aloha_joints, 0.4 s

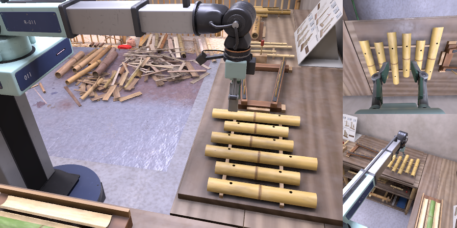R joints 6 93 200 130 0 -93 -6, 834 -87 202, 0 0 -100, 0 100 0, 54. Torso joints 623. Camera 889 -838 670, -25 79 -56, 96 26 -6
[0.109, 1.617, 0.200, 0.130, -0.004, -1.619, -0.109, 0.57, 0.623]

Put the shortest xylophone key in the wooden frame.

[0.004, 1.540, 0.224, 0.155, 0.000, -1.540, -0.004, 0.57, 0.623]
